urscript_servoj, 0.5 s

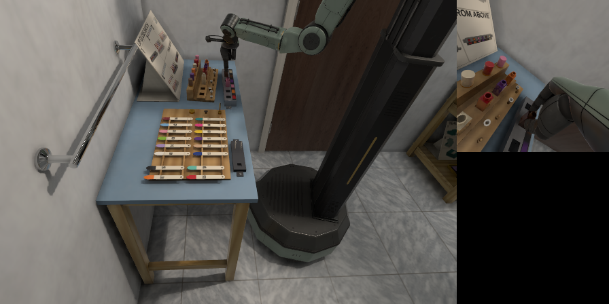R joints 19 9 82 -33 -76 63, 527 -259 840, -5 1 -100, 18 -98 -2, 5, tips 19 39 148, 21 73 150, 9 54 76, -14 52 68. Torso joints 785. Base. Camera 328 937 1415, 9 -71 -69, -98 -18 6
servoj([0.3319, 0.1551, 1.4360, -0.5756, -1.3312, 1.1008])
rq_move(243)
set_thumb([0.019, 0.039, 0.148])
set_index([0.021, 0.073, 0.150])
set_middle([0.009, 0.054, 0.076])
set_ring([-0.014, 0.052, 0.068])
set_torso([0.785])
set_base([0.000, 0.000, 0.0000])

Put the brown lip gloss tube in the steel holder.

servoj([0.3191, 0.1047, 1.4375, -0.6179, -1.2378, 1.1842])
rq_move(255)
set_thumb([0.022, 0.052, 0.145])
set_index([0.023, 0.061, 0.146])
set_middle([0.009, 0.053, 0.077])
set_base([0.000, 0.000, -0.0002])
